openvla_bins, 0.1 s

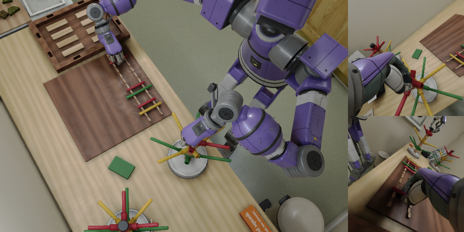R -246 -251 1445, 1 50 86, 54 72 -43, 7, tips 15 36 124, 23 58 125, 6 58 125, -10 40 65. L 64 68 1076, 7 30 95, 87 -48 9, 22, tips 15 -24 124, 23 -60 125, 6 -63 124, -10 -43 56. Base. Camera 1266, 6 -40 -92

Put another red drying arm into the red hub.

128 128 128 128 128 128 0 128 131 127 128 126 127 128 126 127 128 128 128 128 128 128 128 128 128 20 128 128 128 128 128 128 128 128 128 128 128 128 128 128 128
